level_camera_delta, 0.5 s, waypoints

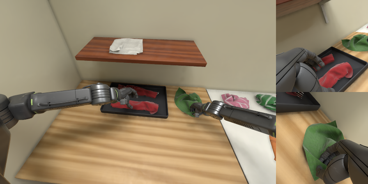R 342 610 425, 0 100 3, -7 -3 100, 7, tips 14 37 99, 18 54 103, 4 59 103, -11 61 102, -24 64 92. L -22 448 384, 41 91 2, -34 17 -92, 49, tips 13 -8 104, 18 -70 106, 3 -70 105, -10 -71 102, -23 -72 92. Base. Head 6 45. Camera 1470, 0 70 71, 100 0 0

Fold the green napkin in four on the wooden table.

R500503493500500500513t500494503i500503501m500501501r500496500l501496500 L500500499500500500499t500500500i500500500m500500500r500500500l500501500 B500500500 E500501
